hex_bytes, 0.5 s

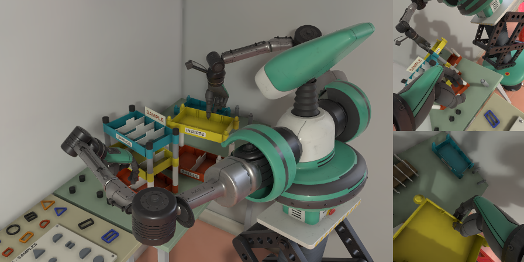R 77 780 1351, -15 91 -39, 34 42 84, 7, tips 15 35 124, 23 58 125, 7 58 125, -10 43 56, -22 42 51. L -183 783 945, 7 99 7, -79 10 -60, 24, tips 15 -27 124, 24 -66 126, 6 -67 125, -10 -41 66, -22 -39 59. Base. Camera 978, 2 53 84, 100 -3 0

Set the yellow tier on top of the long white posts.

7FA80390681284C8C3FFF800800800800800800800800800800800800800800800800800800800800800BF7800800800800800800800800800800800800800800800800800800
